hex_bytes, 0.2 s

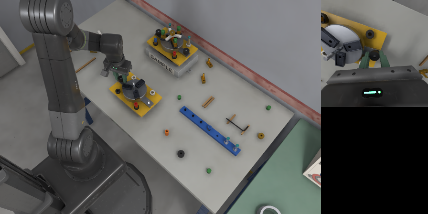R -194 994 714, 1 100 0, -94 1 35, 29. Base. Camera 1068, -1 87 49, 100 1 0

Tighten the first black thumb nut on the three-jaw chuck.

800800800802803834FFF800800800
